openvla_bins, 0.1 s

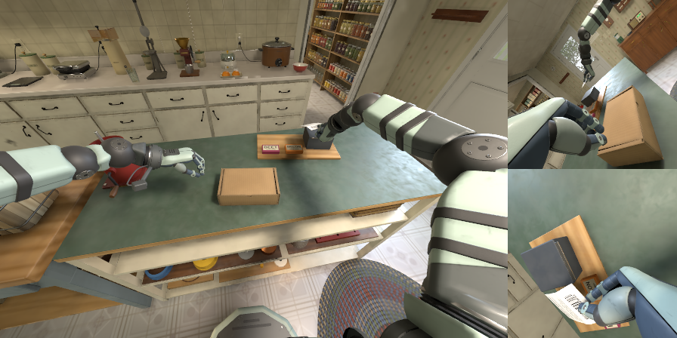R 267 -168 693, -23 -50 83, 6 85 53, 0, tips 13 34 104, 14 42 105, 5 38 53, -8 36 47. L -169 12 522, 37 57 73, -80 60 -7, 0, tips 13 -33 105, 18 -46 106, 3 -46 105, -11 -46 102. Base. Camera 546, 0 -71 -71

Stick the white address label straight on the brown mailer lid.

114 136 120 126 115 114 0 128 128 128 128 128 128 128 128 128 128 128 128 131 128 132 128 128 128 0 128 128 128 128 128 128 128 128 128 128 129 128 128 128 128
